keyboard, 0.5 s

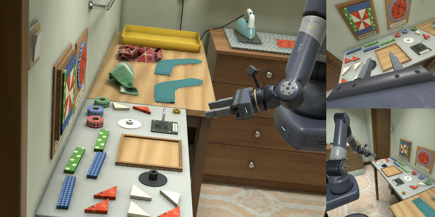R 197 528 1359, -88 40 24, 22 -8 97, 50. Base. Camera 736, 4 37 93, 99 -11 0

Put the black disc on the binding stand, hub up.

> a59 f63 s31 k3 q13 l16
